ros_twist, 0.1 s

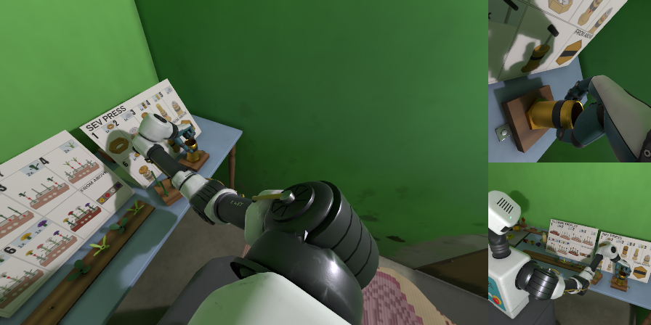R 559 -413 99, -35 -29 -89, 65 -76 -1, 47, tips 14 14 124, 23 76 125, 7 75 125, -10 43 56, -22 41 51. Base. Head -56 47. Camera 69 -52 644, 34 -57 -75, -83 -56 5

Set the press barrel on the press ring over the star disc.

twist: {linear: {x: 0.005, y: -0.008, z: -0.001}, angular: {x: -0.02, y: 0.01, z: -1.17}}
gripper: {position: 0.032}
thumb: {thumb_x: 0.000, thumb_y: 0.000, thumb_z: 0.000}
index: {index_x: 0.000, index_y: 0.000, index_z: 0.000}
middle: {middle_x: -0.005, middle_y: 0.010, middle_z: 0.005}
ring: {ring_x: 0.000, ring_y: 0.000, ring_z: 0.000}
little: {little_x: 0.000, little_y: 0.000, little_z: 0.000}
cmd_vel: {linear: {x: 0.000, y: 0.000}, angular: {z: 0.00}}
head: {pan: 0.00, tilt: 0.00}
